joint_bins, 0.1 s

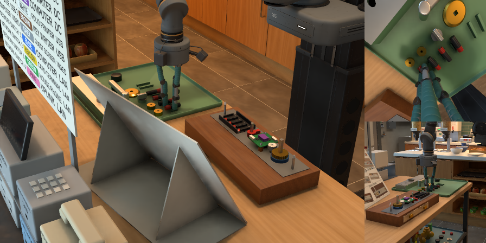R joints -16 23 48 117 -5 17 -11, 543 0 845, 0 0 -100, -1 -100 0, 22. Torso joints 813. Camera 1228 1229 1567, -44 -75 -49, -86 50 1

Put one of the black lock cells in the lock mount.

128 127 118 130 126 136 127 22 128
